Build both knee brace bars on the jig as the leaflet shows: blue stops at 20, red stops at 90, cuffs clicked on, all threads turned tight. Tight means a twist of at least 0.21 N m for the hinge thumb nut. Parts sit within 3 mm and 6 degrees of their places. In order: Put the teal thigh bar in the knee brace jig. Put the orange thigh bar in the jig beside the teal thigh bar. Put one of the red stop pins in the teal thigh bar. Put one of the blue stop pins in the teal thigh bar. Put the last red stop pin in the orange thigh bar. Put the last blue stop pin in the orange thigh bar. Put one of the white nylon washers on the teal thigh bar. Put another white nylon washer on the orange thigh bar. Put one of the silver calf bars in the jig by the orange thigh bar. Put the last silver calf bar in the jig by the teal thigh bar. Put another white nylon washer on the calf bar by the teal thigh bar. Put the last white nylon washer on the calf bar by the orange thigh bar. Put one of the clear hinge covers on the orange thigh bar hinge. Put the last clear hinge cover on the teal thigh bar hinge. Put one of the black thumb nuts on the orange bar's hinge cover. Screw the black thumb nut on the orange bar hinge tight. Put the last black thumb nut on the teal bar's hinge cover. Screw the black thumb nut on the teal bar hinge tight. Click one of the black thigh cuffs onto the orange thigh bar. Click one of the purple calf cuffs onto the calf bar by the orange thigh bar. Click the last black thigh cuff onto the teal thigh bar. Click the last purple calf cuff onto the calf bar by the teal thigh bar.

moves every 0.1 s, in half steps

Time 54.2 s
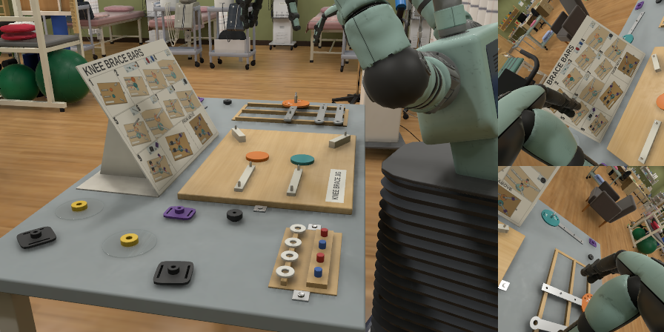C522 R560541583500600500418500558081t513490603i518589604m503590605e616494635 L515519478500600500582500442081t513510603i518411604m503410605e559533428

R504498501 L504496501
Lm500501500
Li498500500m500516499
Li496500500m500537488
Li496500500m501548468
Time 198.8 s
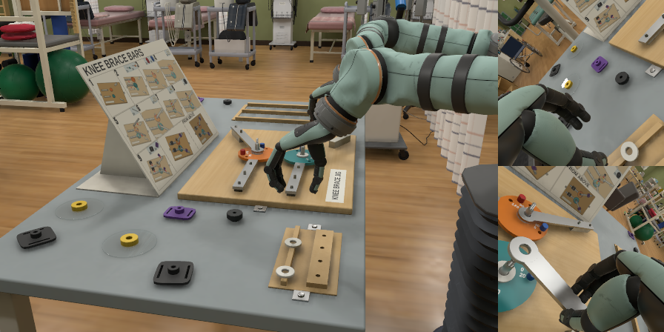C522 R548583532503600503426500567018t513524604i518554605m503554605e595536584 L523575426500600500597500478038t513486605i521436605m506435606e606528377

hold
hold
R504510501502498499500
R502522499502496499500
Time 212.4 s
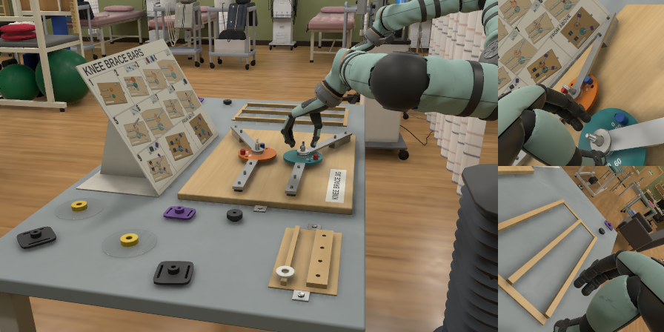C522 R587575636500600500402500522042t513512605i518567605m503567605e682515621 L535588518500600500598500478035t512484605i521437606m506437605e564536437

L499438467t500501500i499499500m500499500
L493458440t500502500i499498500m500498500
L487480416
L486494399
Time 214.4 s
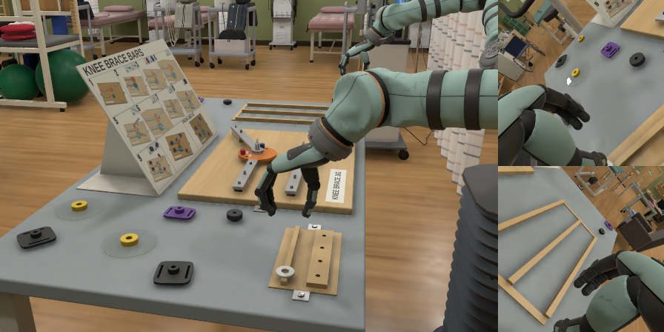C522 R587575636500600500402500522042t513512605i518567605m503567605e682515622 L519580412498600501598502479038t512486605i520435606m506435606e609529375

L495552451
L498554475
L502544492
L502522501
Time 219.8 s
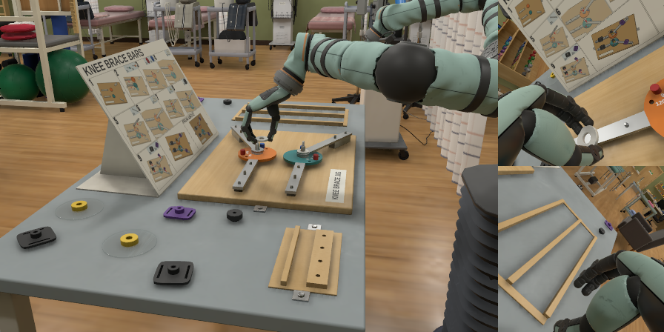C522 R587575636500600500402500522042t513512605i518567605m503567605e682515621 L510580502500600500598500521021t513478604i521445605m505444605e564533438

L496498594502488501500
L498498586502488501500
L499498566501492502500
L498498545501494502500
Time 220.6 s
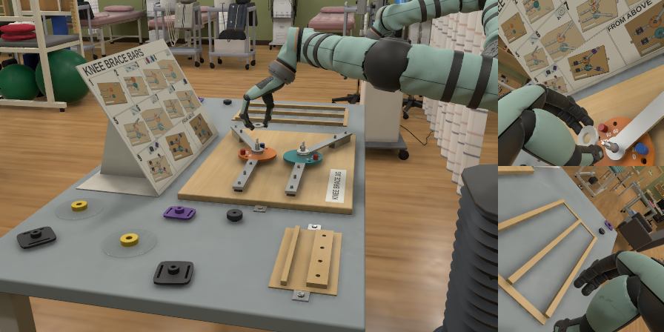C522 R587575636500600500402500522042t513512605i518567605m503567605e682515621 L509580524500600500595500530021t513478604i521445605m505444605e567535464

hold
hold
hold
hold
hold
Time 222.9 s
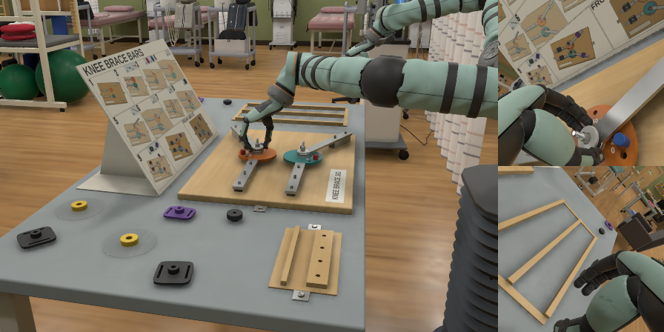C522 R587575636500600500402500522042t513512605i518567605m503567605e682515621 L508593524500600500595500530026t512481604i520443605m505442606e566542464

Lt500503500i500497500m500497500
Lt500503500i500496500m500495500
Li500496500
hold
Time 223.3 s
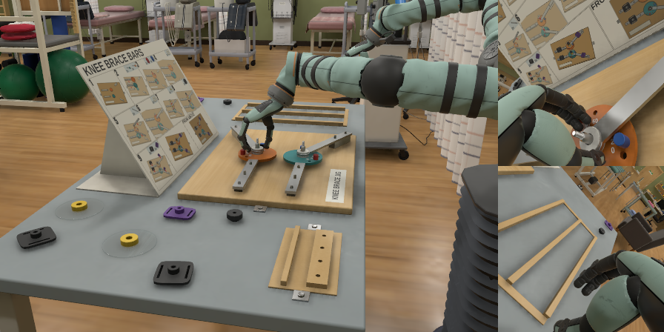C522 R587575636500600500402500522042t513512605i518567605m503567605e682515621 L508593524500600500595500530033t512483604i520439605m505437606e566542464

Li500498500m500499499
L503484497
L503462497t501500500
L502444492e504470501
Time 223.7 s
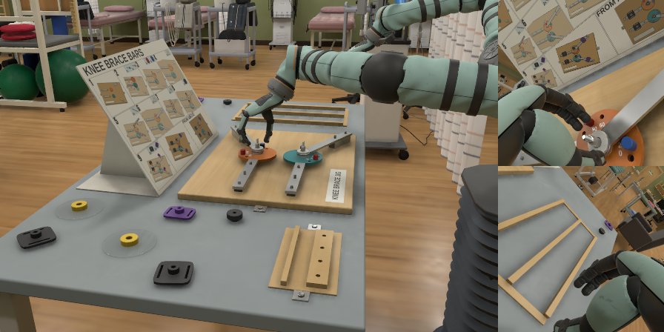C522 R587575636500600500402500522042t513512605i518567605m503567605e682515621 L508588524500600500595500530034t512484604i520438605m505437605e566540464

L503436482500502500500
L502444461500506500500t500504500i500496500m500496500
L500464438500510500500
L499482417501512498500t500504500
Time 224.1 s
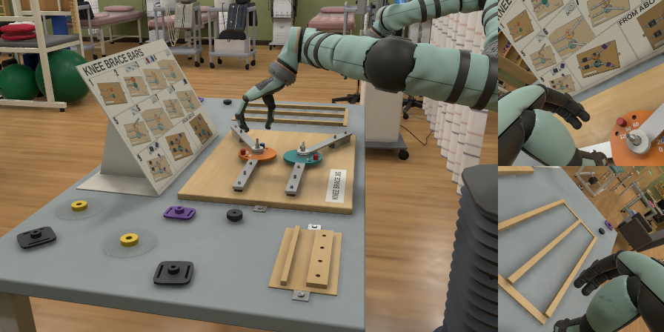C522 R587575636500600500402500522042t513512605i518567605m503567605e682515621 L508578514500600500597500525040t513487604i520434605m505434605e565533454

L499492404501514498500
L498492398500516500500
L499494396500516500500
L498494398499516498500
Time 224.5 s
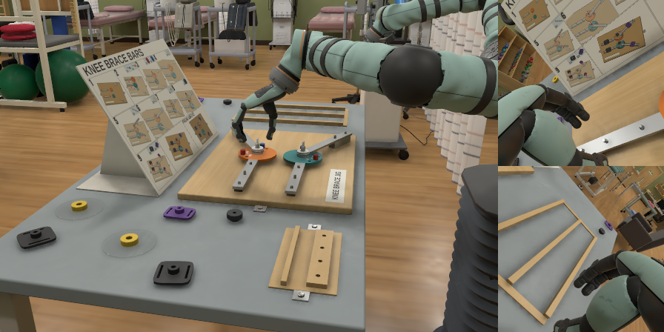C522 R587575636500600500402500522042t513512605i518567605m503567605e682515621 L508577492499600500599501513042t513488604i520434605m505433605e565533430

L498494398499516498500
L498494398501516498500
L498494398501516498500
L498494398500516500500
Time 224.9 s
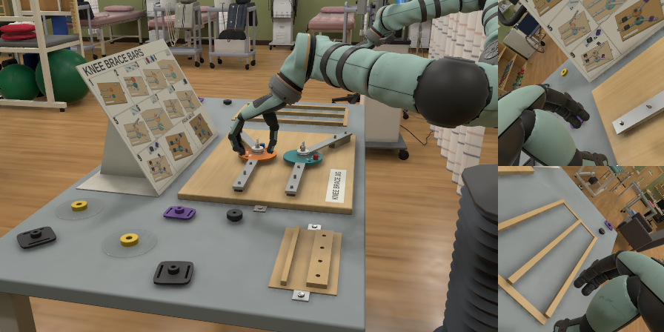C522 R587575636500600500402500522042t513512605i518567605m503567605e682515621 L507577470500600500600500500042t513488604i520434605m505433605e572534409

L498494398500516500500e542498428
L498494398501516498500
L500494401500516500500
L499494402498516499500
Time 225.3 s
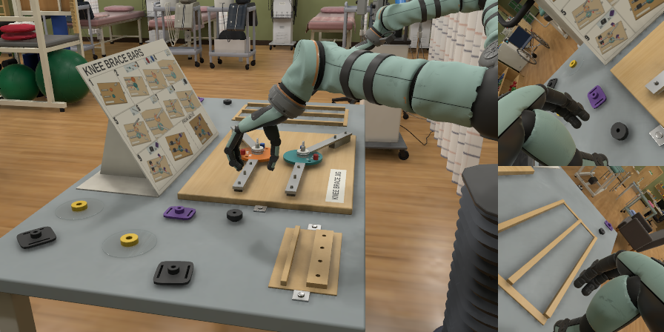C522 R587575636500600500402500522042t513512605i518567605m503567605e682515621 L507576448500600500599500487042t513488604i520434605m505433605e582534393

L499494404498514499500
L499494419500512500500
L500494440500510500500
L500496463500506500500
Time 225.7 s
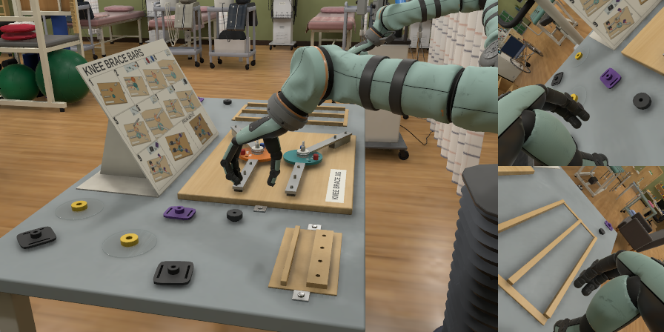C522 R587575636500600500402500522042t513512605i518567605m503567605e682515621 L506575432500600500598500479042t513488604i520434605m505433605e590534386

hold
hold
L502496501
hold
B503502498
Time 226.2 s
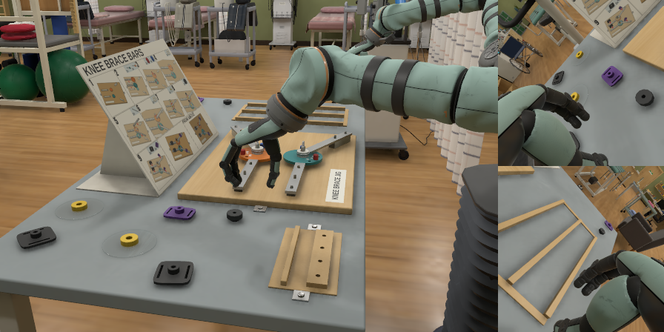C522 R587575636500600500402500522042t513512605i518567605m503567605e682515621 L506575431500600500598500478042t513488604i520434605m505433605e591534385

B511507493
B522513487
L495506497 B532519481
B541524476
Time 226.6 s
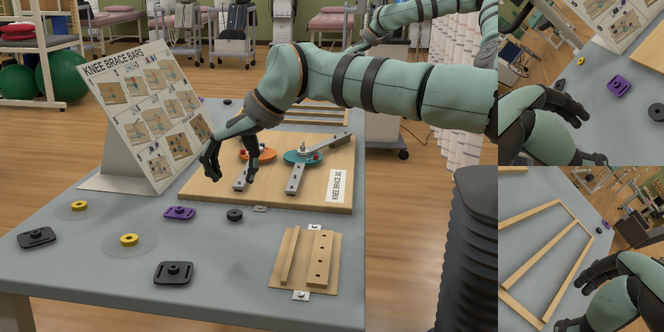C522 R584575637500600500403500525042t513512605i518567605m503567605e676516619 L494575435500600500597500475042t513488604i520434605m505433605e577534385

B548527472
B551529470
B552529469
L504494499 B550528471
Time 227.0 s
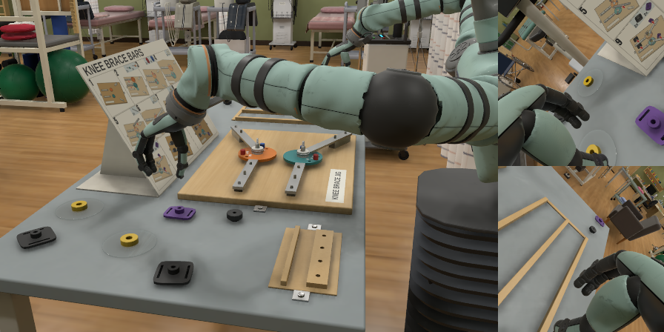C522 R572575638500600500406500534042t513512605i518567605m503567605e664515611 L465575445500600500594500466042t513488604i520434605m505433605e543534388

B544526474
B536521478
B527515484
B516509491
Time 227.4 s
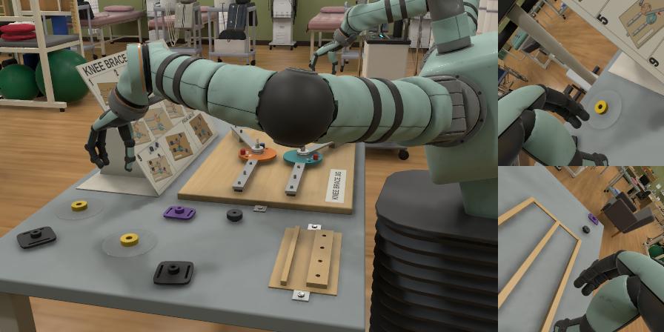C522 R563575639500600500409500540042t513512605i518567605m503567605e654515606 L443576454500600500591500460042t513488604i520434605m505433605e519534392

hold
hold
hold
hold
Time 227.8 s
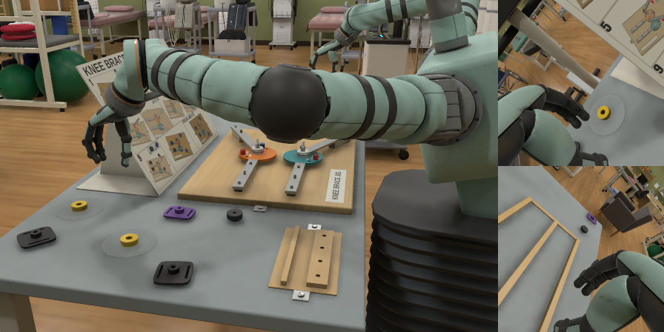C522 R564575640500600500409500541042t513512605i518567605m503567605e653515606 L443574455500600500591500459042t513488604i520434605m505433605e517534392

hold
hold
hold
hold
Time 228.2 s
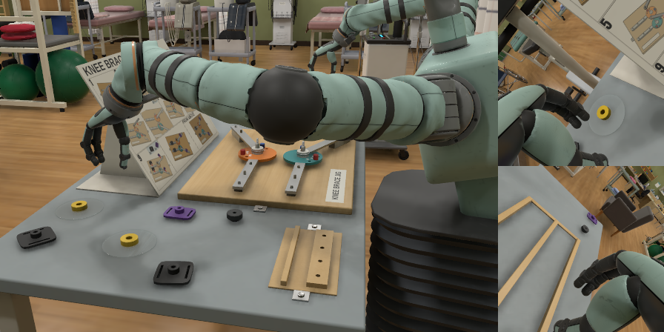C522 R563575640500600500409500541042t513512605i518567605m503567605e653515606 L442575455500600500591500459042t513488604i520434605m505433605e516534393

L485500508500504500500
L464504519501508502500
L445508529501510502500
L433510532501512504500
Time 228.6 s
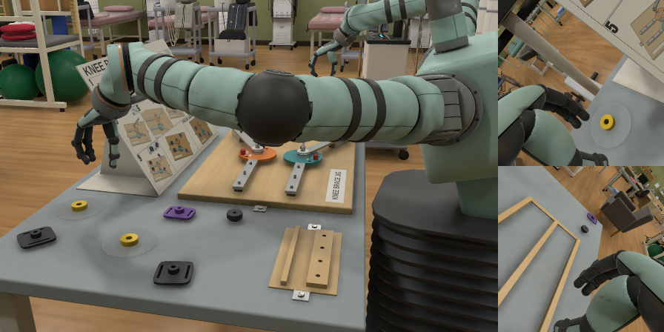C522 R563575640500600500409500541042t513512605i518567605m503567605e653515606 L436576458500600501590501455042t513488604i520434605m505433605e511537399

L435520532501512504500
L445532529501512504500
L462548519501508504500
L479560509
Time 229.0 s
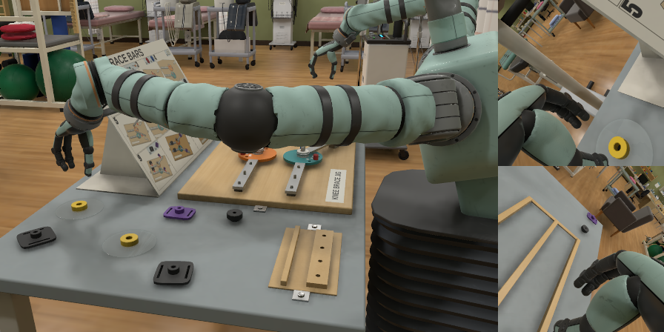C522 R563575640500600500409500541042t513512605i518567605m503567605e653515606 L422584465498600502585502447042t513488604i520434605m505433605e504544411

L493552504501502502500
L500538500
L502520499499500502500
hold
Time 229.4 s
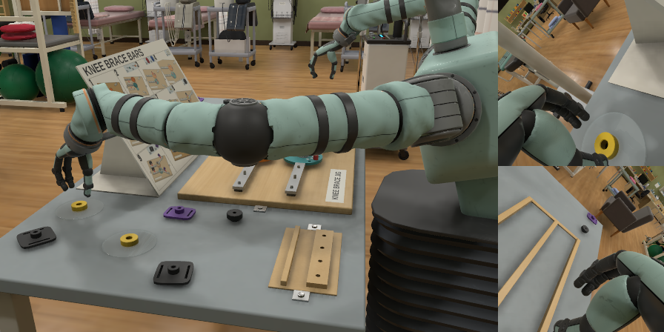C522 R563575640500600500409500541042t513512605i518567605m503567605e653515606 L421594466497600502584503446042t513488604i520434605m505433605e504549412

hold
hold
L501514496
L501530496
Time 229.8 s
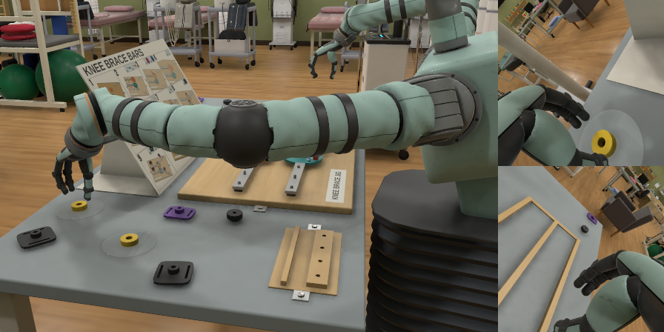C522 R563575640500600500409500541042t513512605i518567605m503567605e653515606 L421596465497600502584503446042t513488604i520434605m505433605e504549412

L502532499
L502526501
L502514501
hold
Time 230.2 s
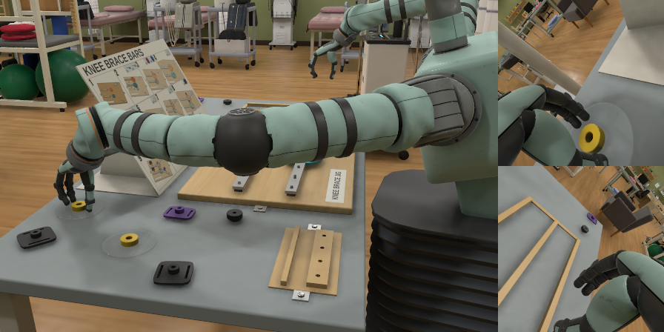C522 R563575640500600500409500541042t513512605i518567605m503567605e653515606 L421601466497600502584503446042t513488604i520434605m505433605e503552413

hold
Lt500494500i500505500m500505500
hold
Li500505500
Lt500495500i500505500m500505500
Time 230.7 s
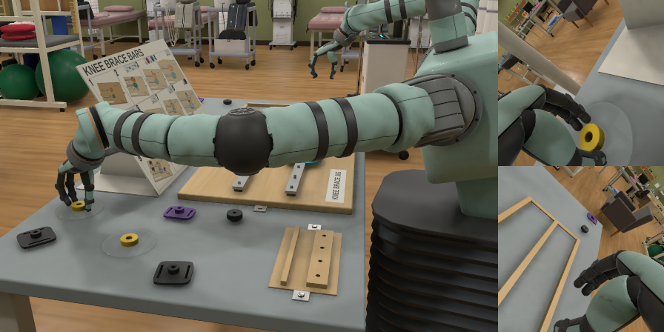C522 R563575640500600500409500541042t513512605i518567605m503567605e653515606 L421601466497600502584503446033t513484604i520438605m505437605e503552413

Lt500496500i500505500m500504500
Lt500496500i500505500m500504500
Lt500496500i500503500m500504500
Lt500495500i499500500m500504500
Lm500499500
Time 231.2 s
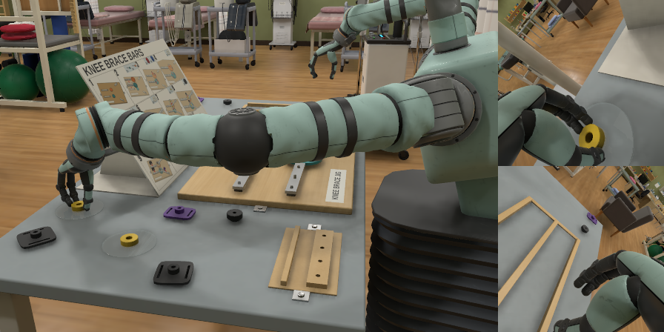C522 R563575640500600500409500541042t513512605i518567605m503567605e653515606 L421601466497600502584503446026t513480605i520441606m505442605e503552413

Lt500495499i499505499m500502499
Lt501489497i499509498m500505498
Lt501484495i499511497m500509497
L502484499
L503458497t502484496e497478503
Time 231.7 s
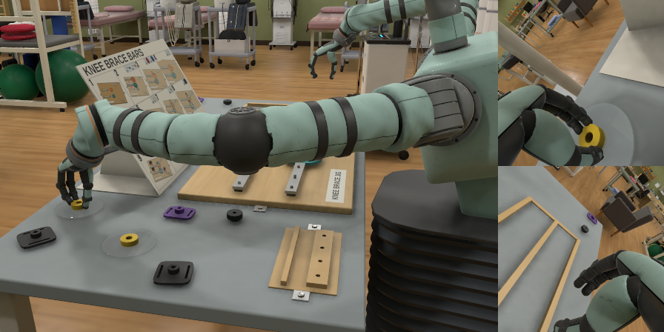C522 R563575640500600500409500541042t513512605i518567605m503567605e653515606 L421599465497600501584503446023t512479604i520443605m506443605e503552413

L513432497500498500500
L530412498500496500500m499507498
L551414495500494500500
L577434492501492498500
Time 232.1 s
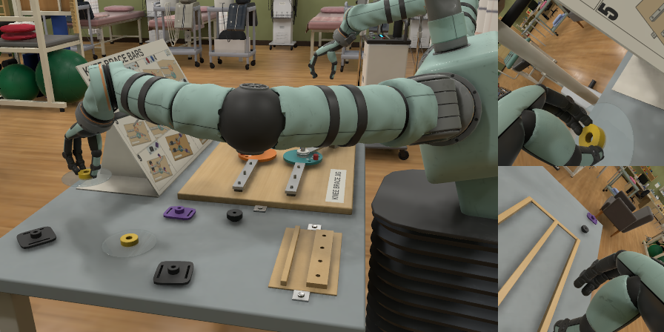C522 R563575640500600500409500541042t513512605i518567605m503567605e653515606 L429582465497600501586504450023t513479604i520443605m505444605e506542407

L594458488501490498500
L605480487501488498500
L609494494499488496500
L609498504499488496500
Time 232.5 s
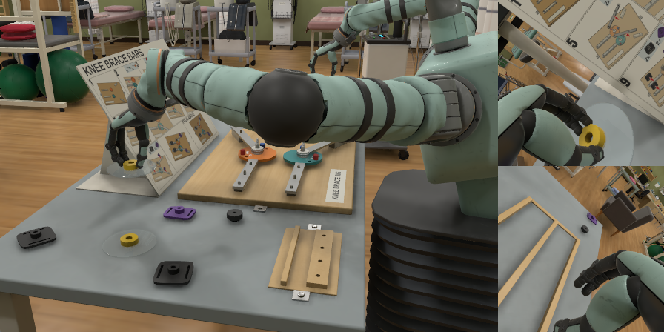C522 R563575640500600500409500541042t513512605i518567605m503567605e653515606 L449579463497600501590503457023t513479604i520443605m505444605e516535393

L603498524501488496500
L598498545501488496500
L589500563499490496500
L577500576499492496500t500484496e460500549
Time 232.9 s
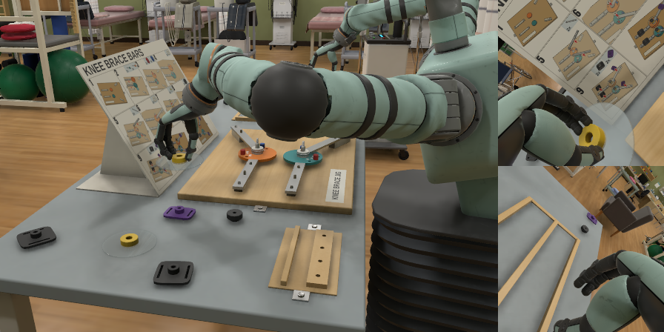C522 R563575640500600500409500541042t513512605i518567605m503567605e653515606 L472579474498600501594502466023t513479604i520443605m505444605e517533392

L568500585501494498500e453498568
L568500587501494498500
L568500587499494498500
L566498586501494498500
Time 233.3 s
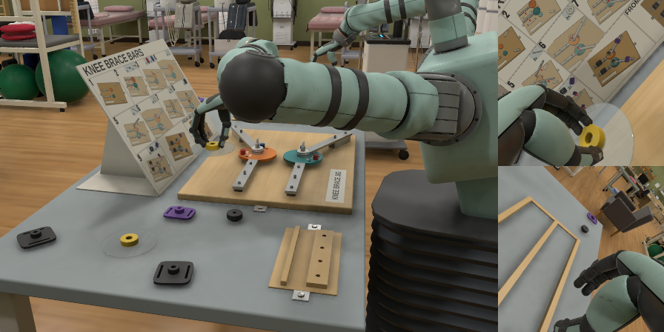C522 R563575640500600500409500541042t513512605i518567605m503567605e653515606 L487580494499600500596501471023t512479604i520444605m505444605e507532409

L566500586501494498500
L566498586500494500500
L565498584500494500500
L563500581501494498500
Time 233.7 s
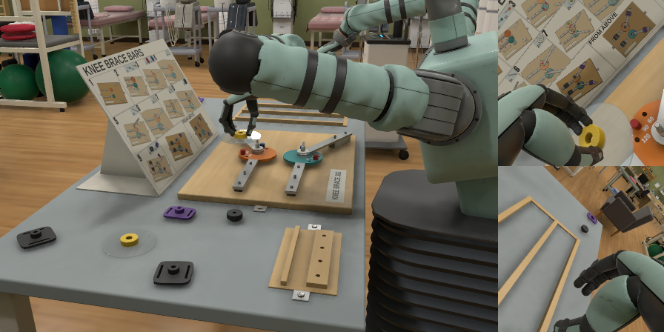C522 R563575640500600500409500541042t513512605i518567605m503567605e653515606 L499580511500600500597500475023t512479604i520444605m505444605e501528433

L556500571501494498500
L542498551502496501500
L525496530502498501500
L510496509
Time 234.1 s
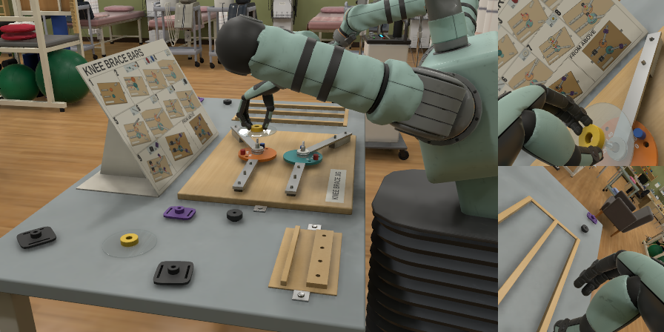C522 R563575640500600500409500541042t513512605i518567605m503567605e653515606 L509580524500600500598500479023t512479604i520444605m505444605e503524450

hold
hold
hold
L500512500
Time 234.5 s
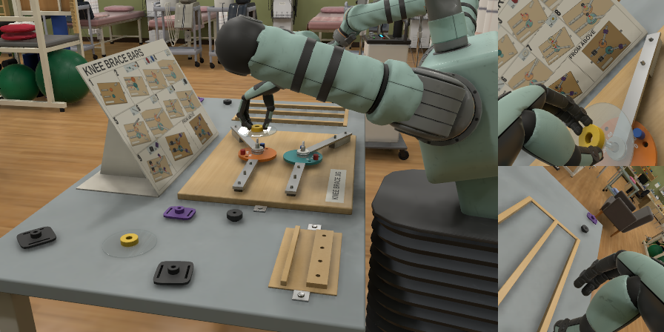C522 R563575640500600500409500541042t513512605i518567605m503567605e653515606 L509581524500600500598500478023t512479604i520444605m505444605e503524450

L500528500
L501530498
L501526498
L501526498
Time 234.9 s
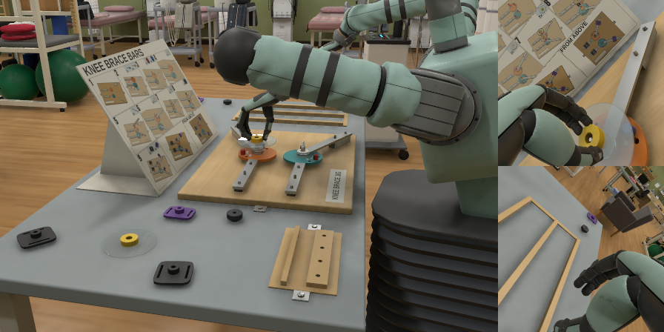C522 R563575640500600500409500541042t513512605i518567605m503567605e653515606 L508588524500600500598500478023t512479604i520444605m505444605e502529451

L501524496
L501514496
hold
hold
Lt501487497i500506499m500505498
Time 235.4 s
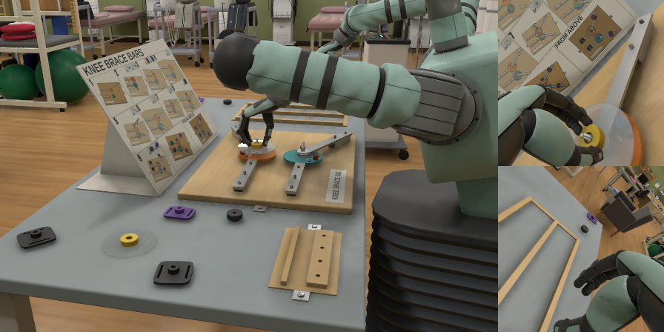C522 R563575640500600500409500541042t513512605i518567605m503567605e653515606 L508591524500600500598500478023t512479605i520444605m505444605e501531452

Lt500496499i500502499m500502499
Lt500501500i500499500m500499500
Lt500501500i499499500m500499500
L502498499t500502500i499498500m500498500
Lt500502500i500497500m500497500
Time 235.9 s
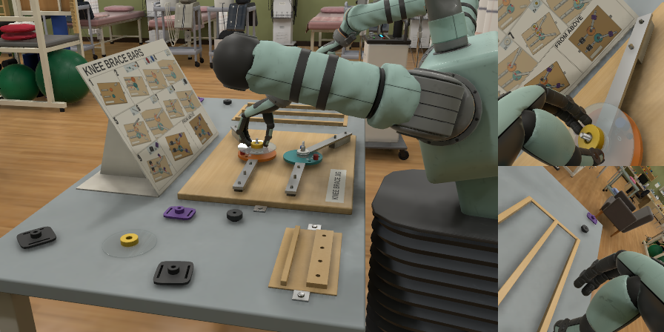C522 R563575640500600500409500541042t513512605i518567605m503567605e653515606 L508591524500600500598500478027t512482605i520442605m505442605e501531452

Lt500505500i500494500m500494500
Lt501505500
hold
Lt501503500
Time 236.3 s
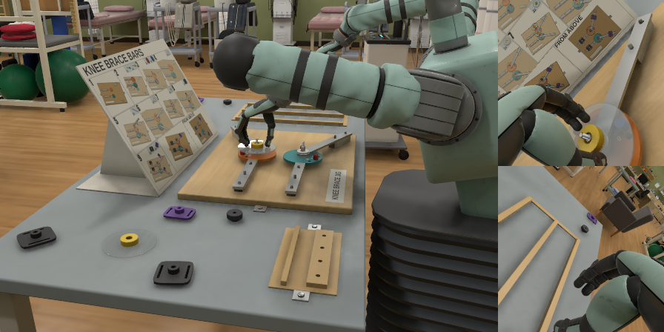C522 R563575640500600500409500541042t513512605i518567605m503567605e653515606 L508591524500600500598500478037t512486605i520436605m505436605e501531452

L501494496t501500500
L499470496
L498448493t500502500i500497500m501497500
L489444478t500502500
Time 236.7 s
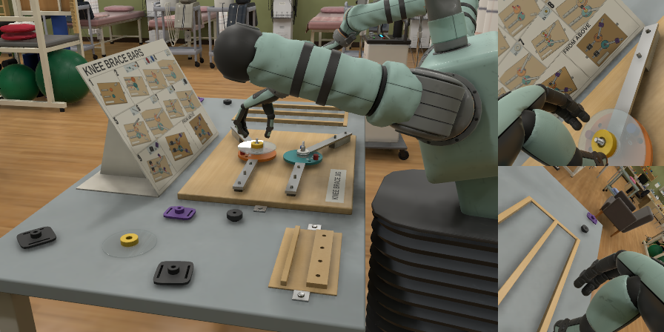C522 R563575640500600500409500541042t513512605i518567605m503567605e653515606 L508584523500600500598500478039t513487605i520435605m505435605e502527451

L478452457500502500500
L462470434500504500500m500499500
L450488414500504500500e496522398
L446498407500504500500
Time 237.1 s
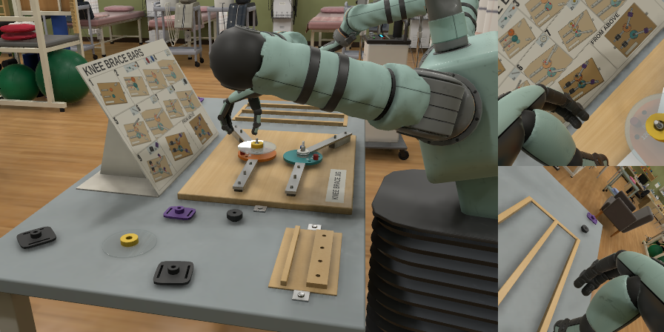C522 R563575640500600500409500541042t513512605i518567605m503567605e653515606 L498579508500600501597500476042t513488605i520433605m506433605e502527432

L444498406499504502500
L445498404499504502500
L447498405499506502500
L445498404
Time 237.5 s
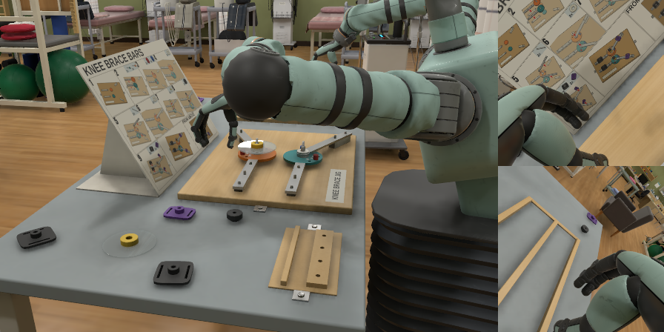C522 R563575640500600500409500541042t513512605i518567605m503567605e653515606 L486579487499600501596501472042t513488605i520433605m506433605e508531407

L445498404499504502500
L444498406499506502500
L444498406500504500500
L444498406500504500500
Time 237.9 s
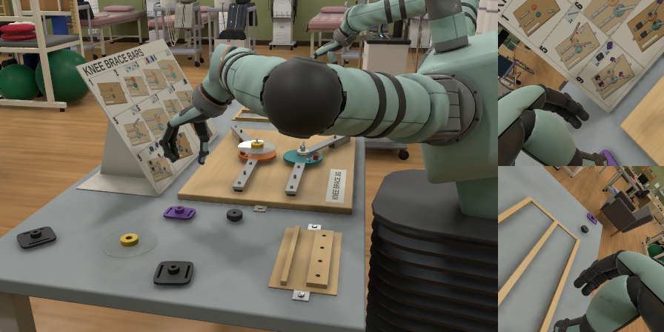C522 R563575640500600500409500541042t513512605i518567605m503567605e653515606 L475579468499600501595502469042t513488605i520433605m506433605e521531389

L446496407499506502500
L446496407499506502500
L446498407499504502500
L448504409499504502500
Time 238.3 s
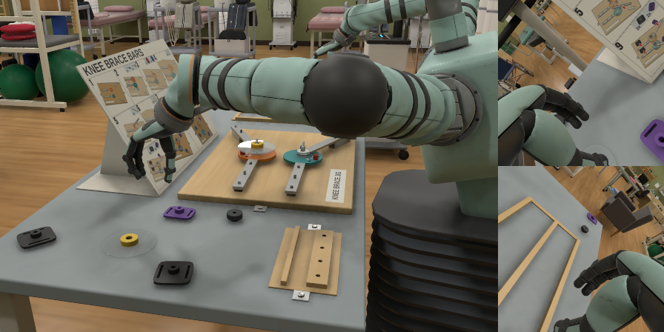C522 R563575640500600500409500541042t513512605i518567605m503567605e653515606 L461579445498600501593502465042t513488605i520433605m506433605e531528380

L450512414499504502500
L464536434499504502500
L478558459
L489558480
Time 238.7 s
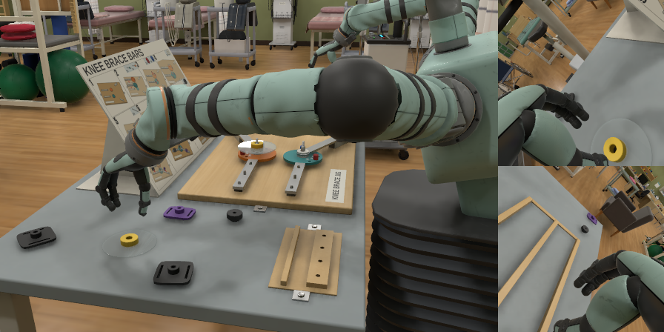C522 R563575640500600500409500541042t513512605i518567605m503567605e653515606 L453589433498600501593503462042t513488605i520433605m506433605e533529379

L500546494
L502524499
hold
hold
hold
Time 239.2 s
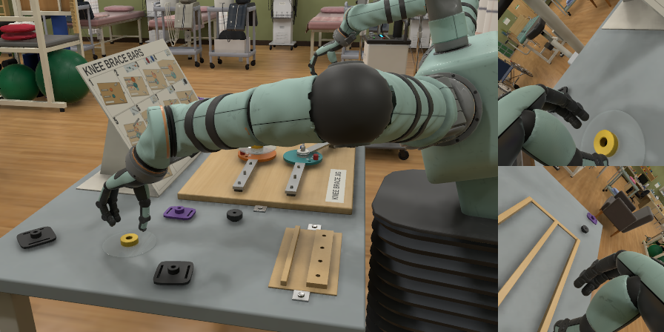C522 R563575640500600500409500541042t513512605i518567605m503567605e653515606 L453594432497600501593503462042t513488605i520433605m506433605e532531379

L502498501
L502500501
L502514501
L500528500502502501500
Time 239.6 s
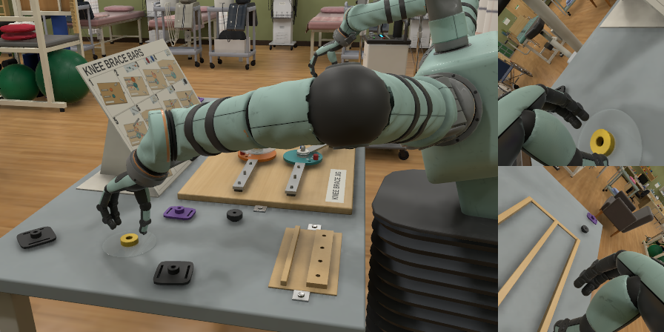C522 R563575640500600500409500541042t513512605i518567605m503567605e653515606 L453597433497600501593503462042t513488605i520433605m506433605e532531379

L500530500
L502524501500500500500
L502514501
hold
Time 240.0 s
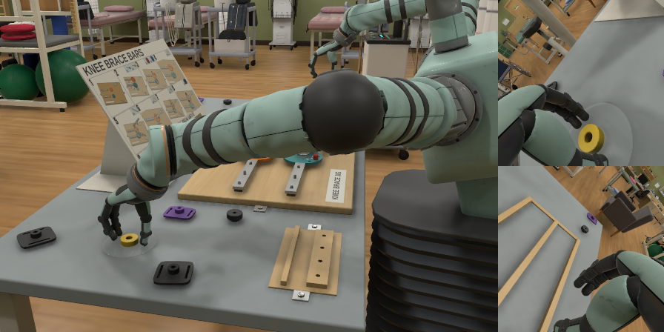C522 R563575640500600500409500541042t513512605i518567605m503567605e653515606 L453601433497600501592503462042t512488604i520433605m506433605e530533380

hold
Lt500497500i500503500m500502500
Lt500495500i500505500m500505500
hold
Li500505500m500504500
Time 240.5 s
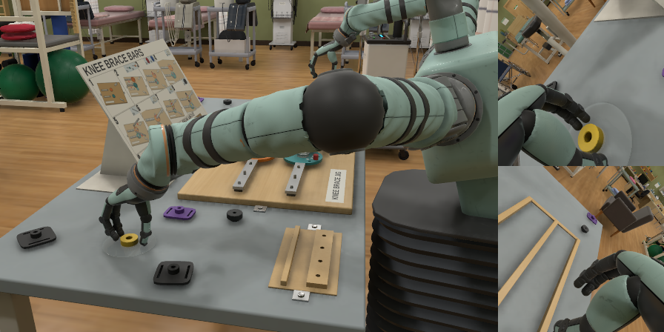C522 R563575640500600500409500541042t513512605i518567605m503567605e653515606 L453601433498600501592503462037t512487605i520437605m505437605e530533380

Lt500495500i500505500m500504500
Li500505500m500504500
Lt500495500i500505500m500504500
Lt501494500i501500500m500505500
